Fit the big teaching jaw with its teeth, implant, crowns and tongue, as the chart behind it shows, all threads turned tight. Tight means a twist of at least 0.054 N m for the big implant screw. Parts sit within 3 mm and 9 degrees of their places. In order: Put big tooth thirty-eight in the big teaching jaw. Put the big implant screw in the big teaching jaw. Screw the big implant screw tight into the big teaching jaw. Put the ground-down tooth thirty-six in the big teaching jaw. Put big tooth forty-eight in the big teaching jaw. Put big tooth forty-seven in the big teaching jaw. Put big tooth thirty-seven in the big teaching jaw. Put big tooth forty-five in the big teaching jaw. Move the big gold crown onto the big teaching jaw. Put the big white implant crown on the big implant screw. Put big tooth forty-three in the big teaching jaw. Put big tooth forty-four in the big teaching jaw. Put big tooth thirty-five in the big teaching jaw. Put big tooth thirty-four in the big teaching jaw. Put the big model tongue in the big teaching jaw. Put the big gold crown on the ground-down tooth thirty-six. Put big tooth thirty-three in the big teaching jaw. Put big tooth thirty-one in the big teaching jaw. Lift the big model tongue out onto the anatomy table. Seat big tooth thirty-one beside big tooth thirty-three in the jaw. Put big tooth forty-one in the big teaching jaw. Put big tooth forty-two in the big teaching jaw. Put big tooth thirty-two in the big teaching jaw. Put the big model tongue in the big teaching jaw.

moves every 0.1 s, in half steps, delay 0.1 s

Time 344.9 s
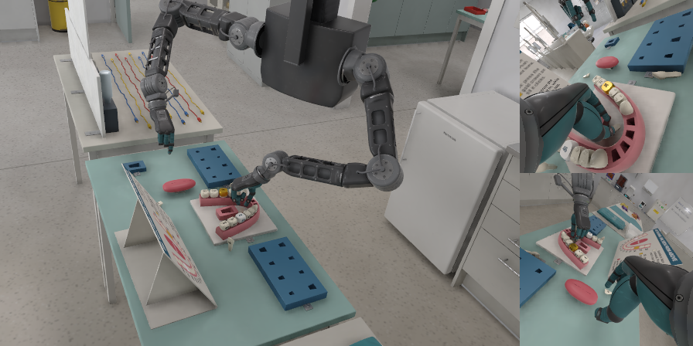C533 R437727624500600499542499409029t515516624i515577626m507544574r490540566e431633722 L507757590501600499599498486004t515467624i516439625m506456574r490460566e610688546

L500510500
L500510500
L500510500
L500510500
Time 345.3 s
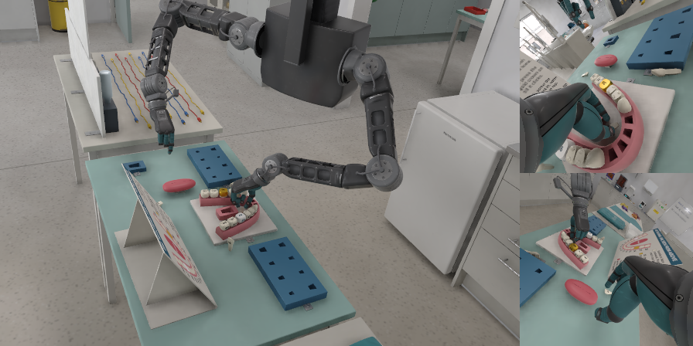C533 R437727624500600499542499409029t515516624i515577626m507544574r490540566e431633722 L507759590501600499599499486004t515467624i516439625m506456574r490460566e610689547

L502508499
L502508499
L499508498
L500506500
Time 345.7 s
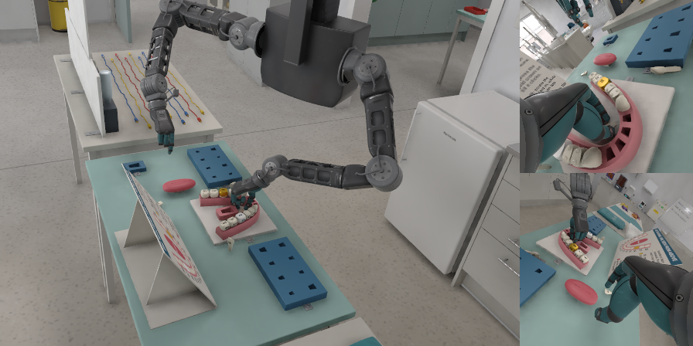C533 R437727624500600499542499409029t515516624i515577626m507544574r490540566e431633722 L508761590501600499599498486004t515467624i516439625m506456574r490460566e610690547

L500506500
L500506500i500498501
L499506498t500501500
L500498500
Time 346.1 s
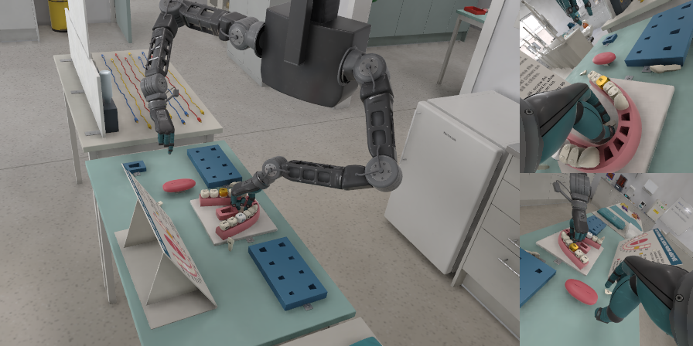C533 R437727625500600499542499409029t515516624i515577626m507544574r490540566e431633722 L507762590501600499599499486003t515466624i516441625m506457574r490460566e610690548

L500498500i499496501
hold
Li499497500
Lt500501500
hold
L499500498500502500500t500496500i500503500
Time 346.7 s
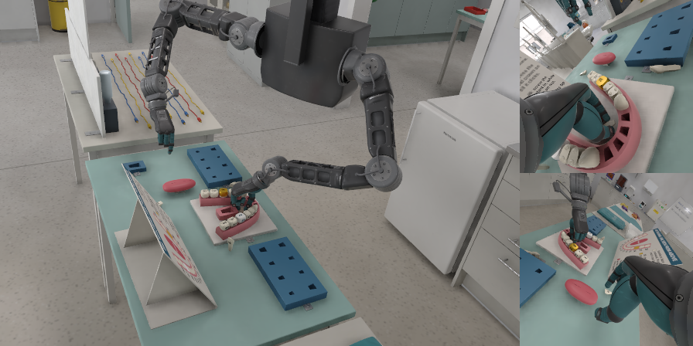C533 R437727625500600499542499409029t515516624i515577626m507544574r490540566e431633722 L507762590501600499599498486004t515467624i516440625m506456574r490460566e610690548

L498500496504504500500
L500498496509508500500t500496500i500504500
L500498496511512499500t499500500i500502500
L500498496511512499500t500496498i501505498m500500499r500500499
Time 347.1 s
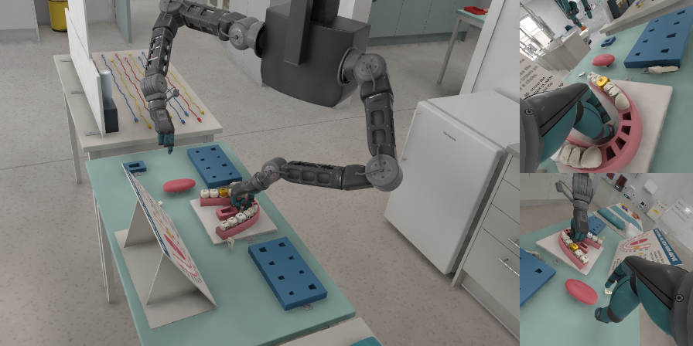C533 R437727624500600499542499409029t515516624i515577626m507544574r490540566e431633722 L507761589502600504598499480000t515464624i516442626m506457574r490460566e609687545

L499498498511510499500t501493498i501506498m500500497r500500497
L499498498509508500500
L500502500m500500497r500500497
L500504500t500496499i501504499m500500497r500500497
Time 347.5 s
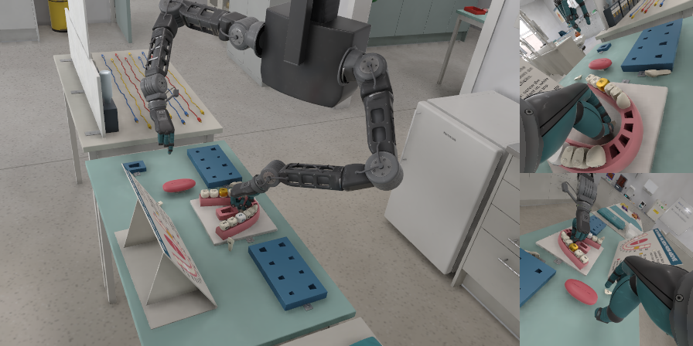C533 R437727624500600499542499409029t515516624i515577626m507544574r490540566e431633722 L507761589502599510597500474000t516461623i516445625m506456572r490460564e608685543

Lm500500497r500499498
L501506502r500499498
L501508502
L500500500m500500499
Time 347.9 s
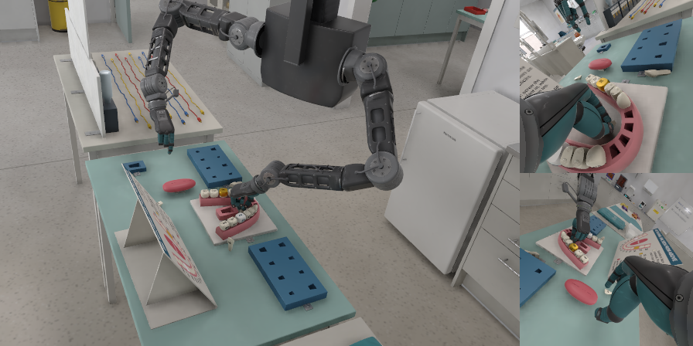C533 R437727624500600499542499409029t515516624i515577626m507544574r490540566e431633722 L507761589502599510597501474000t516461623i517445625m506456569r490459560e608685543

hold
hold
hold
hold
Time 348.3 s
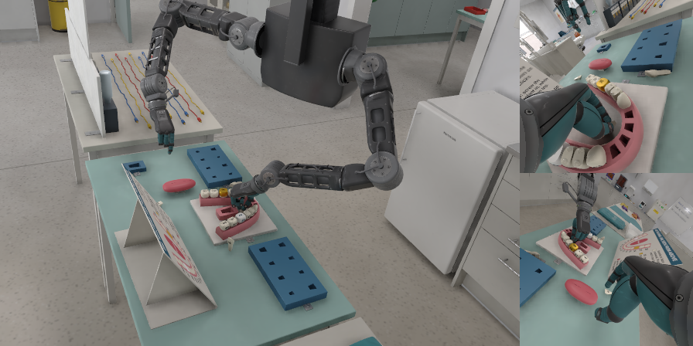C533 R437727624500600499542499409029t515516624i515577626m507544574r490540566e431633722 L507761589502599510597500474000t516460623i517446625m506456568r490459560e608684543

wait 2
Lt500499500i500501500
Lt500501500i500499500
Lt500503500i500497500
Lt500503500
hold
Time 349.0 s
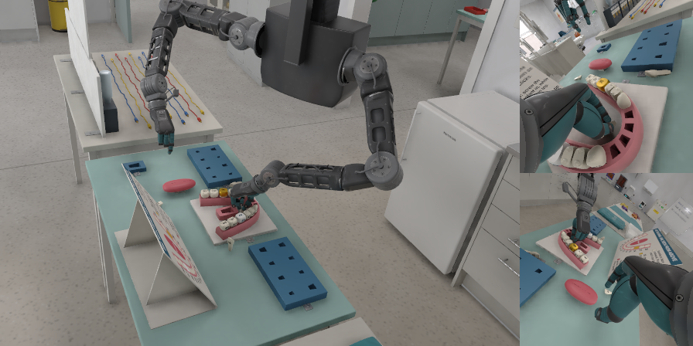C533 R437727624500600499542499409029t515516624i515577626m507544574r490540566e431633722 L507761589502599510597500474000t516462623i517444625m506456568r490459560e608684543

hold
L500494500t500501500
L500486500
L498476496t500501500i500499500m500500501r500500501
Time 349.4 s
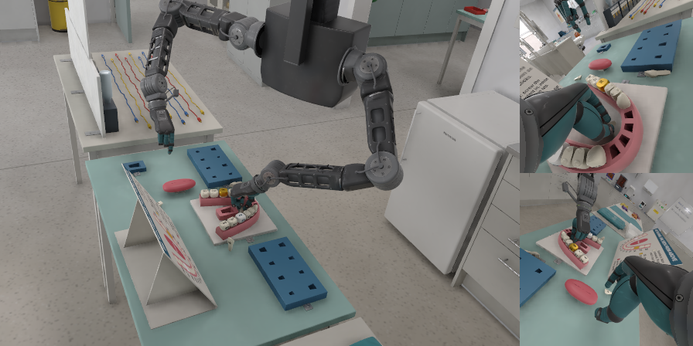C533 R437727625500600499542499409029t515516624i515577626m507544574r490540566e431633722 L507760589502599510597500474000t516464624i517443625m506456568r490459560e608684543

L498470496498498501500t499502500i499498500m500501503r500501503
L500466496494492501500t499502501m500500505r500501504
L502468495487488502500i499498501m500501503r500501504
L502474495486486503500m500500502
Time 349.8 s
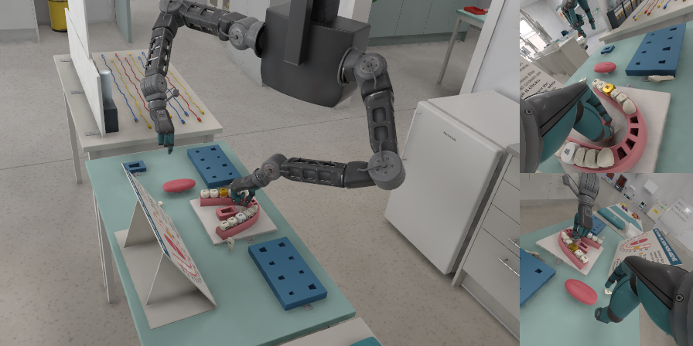C533 R437727624500600499542499409029t515516624i515577626m507544574r490540566e431633722 L507753588501600505598500479003t515466624i516440625m506457572r490460564e611684543

L500480496488488504500t500501500m500500502
L500488496r500500501
L499496498498498501500
hold
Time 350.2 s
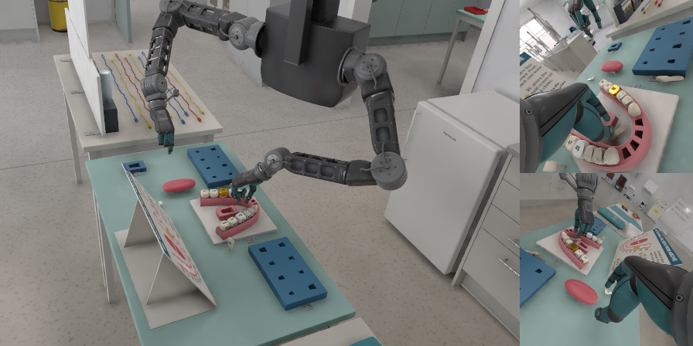C533 R437727625500600499542499409029t515516624i515577626m507544574r490540566e431633722 L507751587499600500599501484004t515467624i516440626m506457574r490460566e612685544

hold
L501504502502502499500
L501510502505506497500
L500518504510508497500
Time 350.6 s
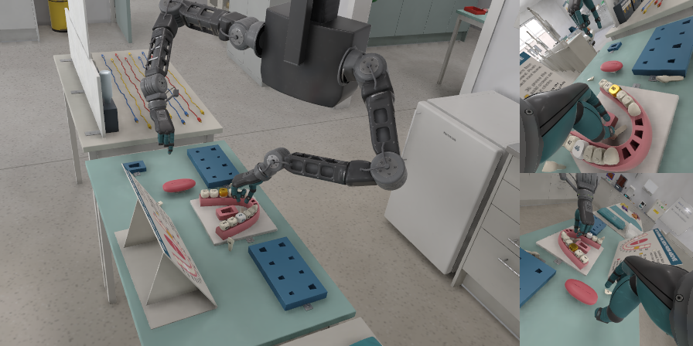C533 R437727624500600499542499409029t515516624i515577626m507544574r490540566e431633722 L507751587500600501599500484004t515467624i516440626m506457574r490460566e612685544

L499522507512510496500
L500522509512510496500
L498514505508508498500
L501506502504504500500
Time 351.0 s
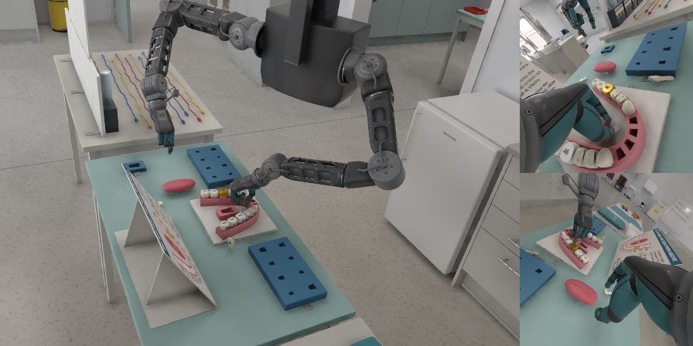C533 R437727624500600499542499409029t515516624i515577626m507544574r490540566e431633722 L507756589502600509597500476004t515467624i516440626m506457574r490460566e609683542

L502502499
hold
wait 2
L500504500
L501508502
